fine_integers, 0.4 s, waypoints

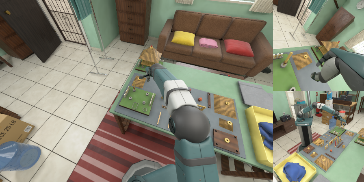R 220 742 197, 1 6 -100, 23 97 6, 15, tips 15 26 125, 15 68 126, 6 44 74. Base. Head 72 54. Camera -37 242 803, 18 55 -81, 95 -32 0
22027,74168,19693,3715,31145,957,1494,1532,2594,12452,1519,6807,12578,637,4370,7406,0,0,0,12480,9487

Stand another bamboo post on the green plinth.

37580,69083,18658,6979,30517,961,1490,1541,2584,12451,1509,6801,12574,637,4391,7339,-29,0,-3,12473,9487
